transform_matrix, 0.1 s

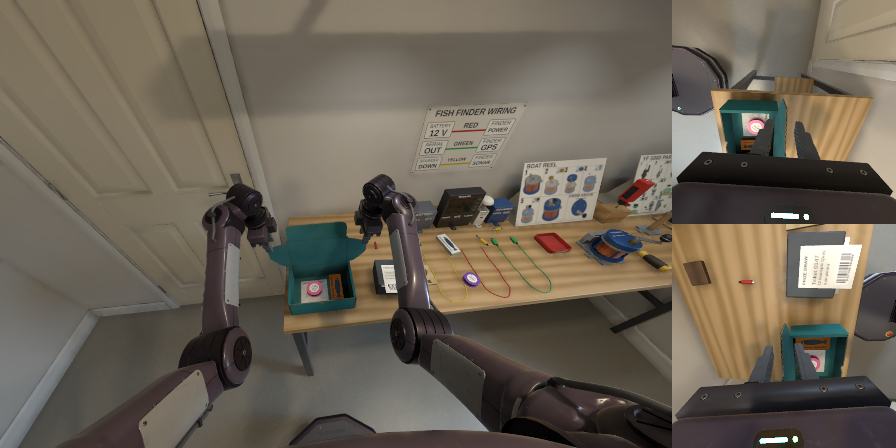R 630 -163 230, 14 7 -99, -99 1 -14, 30. L 630 148 229, 14 -7 -99, 99 0 14, 30. Base. Camera 139 -10 784, 71 -8 -70, -12 -99 0
right matrix: 0.004 -0.990 0.139 0.630 -0.998 0.005 0.069 -0.163 -0.069 -0.139 -0.988 0.230; gripper: 0.030
left matrix: 0.010 0.991 0.137 0.630 0.997 0.000 -0.074 0.148 -0.073 0.137 -0.988 0.229; gripper: 0.030
base: 0.000 0.000 0.000

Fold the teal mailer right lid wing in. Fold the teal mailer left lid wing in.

right matrix: 0.010 -0.995 0.103 0.634 -0.997 -0.003 0.074 -0.161 -0.073 -0.104 -0.992 0.221
left matrix: 0.007 0.995 0.102 0.634 0.998 0.000 -0.070 0.148 -0.069 0.102 -0.992 0.222
